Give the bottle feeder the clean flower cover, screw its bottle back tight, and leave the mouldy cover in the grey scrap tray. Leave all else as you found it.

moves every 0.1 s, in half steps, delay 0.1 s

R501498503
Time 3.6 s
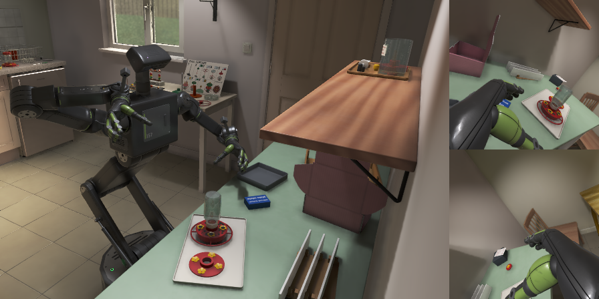C523 R437591502577536448444500417096t515488623i521606624m504606625r487607622l472604602e344581525 L511649568455540420416514553096t515512623i521394624m504394625r487393622l472396602e510667689

R501494503 L499494502
R500484500e500484500 L501482503e500484500
R500468500e501468498 L501466503e499466502
R502452501e500456500 L502454501e500454500
R501444503e501452503 L500448500e504452498
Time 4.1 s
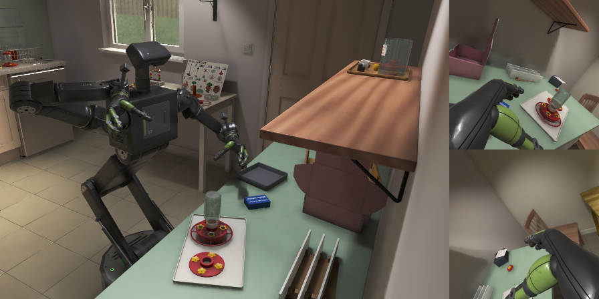C523 R437585502577536448444500417096t515488623i521606624m504606625r487607622l472604602e344575525 L511642568455540420416514553096t515512623i521394624m504394625r487393622l472396602e510661689

R501446503e499454502 L500448500e504454498
R499454502e499458502 L499452502e501456498
R499456502e500458500 L499456502e500458500
R499454502e500456500 L501456503e500458500
R501456503e500456500 L501456503e500458500
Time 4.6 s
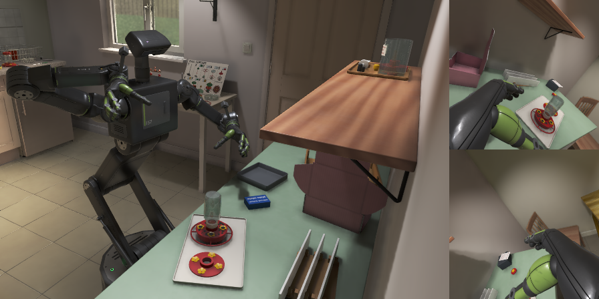C523 R437572502577536448444500417096t515488623i521606624m504606625r487607622l472604602e344563526 L511630568455540420416513553096t515512623i521394624m504394625r487393622l472396602e510649689

R501458503e500460500 L501458503e500460500
R501462503e501462498 L500462500e500462500
R499468502e500464496 L500468500e496462502
R499480502e500474496 L499480502e495472504
hold
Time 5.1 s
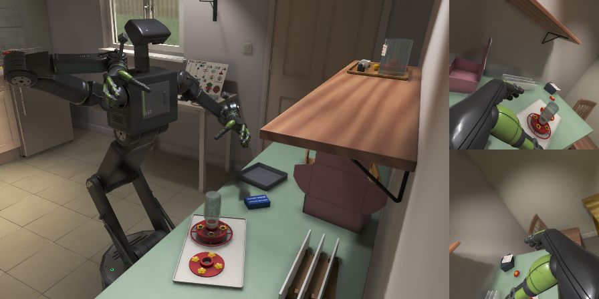C523 R437563502577536448444500417096t515488623i521606624m504606625r487607622l472604602e344553525 L511621568455540420416514553096t515512623i521394624m504394625r487393622l472396602e510639689

hold
hold
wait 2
Lm500501500
Li498500500m500515500r500508501l500501501
Li496500500m500547485r500538496l502520507
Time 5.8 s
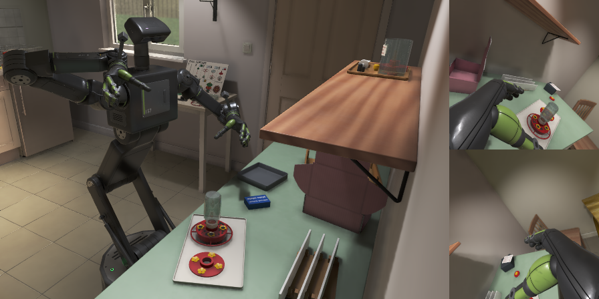C523 R437563502577536448444500417096t515488623i521606624m504606625r487607622l472604602e344553525 L511621568455540420416513553096t515512623i521394624m504395625r487393622l472396602e510639689

Li495500500m501555465r502563471l505552498
Lm502542453r502554450l507563471
Li498500500m502518464r502527451l505542452
Lr501505473l502514464
Ll500500482
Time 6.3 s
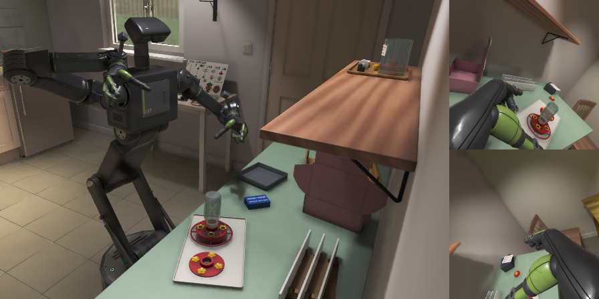C523 R437563502577536448444500417096t515488623i521606624m504606625r487607622l472604602e344553525 L511621568455540420416513553072t515512623i516396624m506456577r489460572l479463570e510639689

Lr501500498l500499495
Lm500500499r500500498l500499497 B501498500
B505491502
Ll501500499 B512481504
B518471506
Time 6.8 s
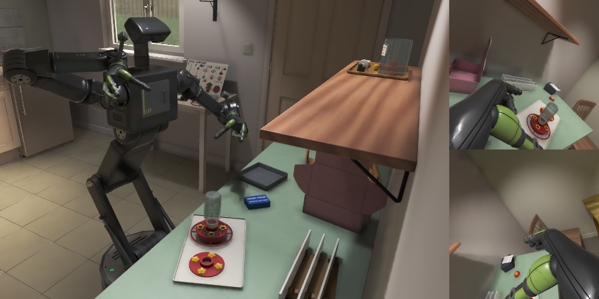C523 R437562501577536448444500417096t515488623i521606624m504606625r487607622l472604602e344553521 L511621567456539419416514553072t515512623i516395624m506456574r490460566l478461560e509639685

B523462507
B528455509
B531449510
B533445511
B534444511
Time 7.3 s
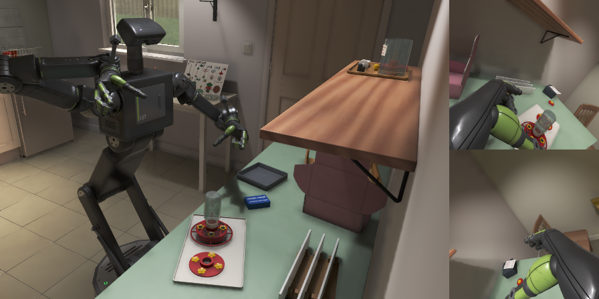C523 R439563473579536450447500415096t515488623i521606624m504606625r487607622l472604602e346553490 L512621542458540418415513550072t515512623i516395624m506456574r490460566l479461560e505639660

B535444511
B534446510
B531449510
B527454509
B523461508
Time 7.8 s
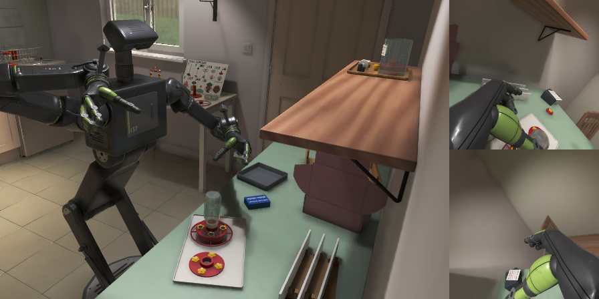C523 R444564440581536454450501413096t515488623i521606624m504606625r487607622l472604602e349553454 L513621512461540417413513547072t515512623i516395624m506456574r490460566l479461560e502639631

B519470506
B513479504
B507489502
hold
hold
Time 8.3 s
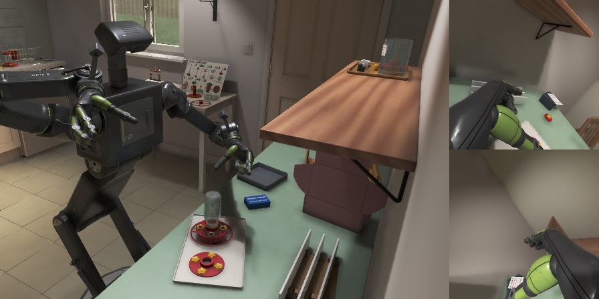C523 R446564426582536455452500412096t515488623i521606624m504606625r487607622l472604602e351552442 L514621499463540416412513545072t515512623i516395624m506456574r490460566l479461560e501639621

hold
hold
hold
hold
hold
